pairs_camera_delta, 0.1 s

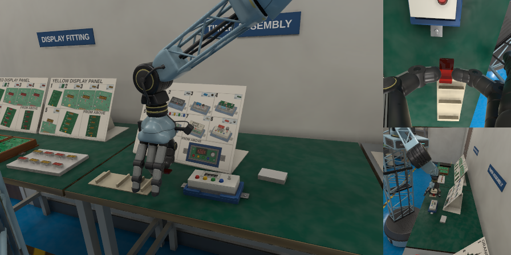R -85 128 772, 5 94 34, -36 33 -87, 16, tips 0 -22 158, 30 103 173, 0 17 160, -30 101 173. Base. Camera 1216, -5 -94 -34

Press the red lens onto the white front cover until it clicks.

position x=+49 y=-6 z=-9 rotation rx=-0.1 ry=+0.3 rz=+0.2 grip=-15 thumb thumb_x=+0 thumb_y=+2 thumb_z=-2 index index_x=+0 index_y=-2 index_z=+1 middle middle_x=+0 middle_y=-4 middle_z=-2 ring ring_x=+0 ring_y=-1 ring_z=+1
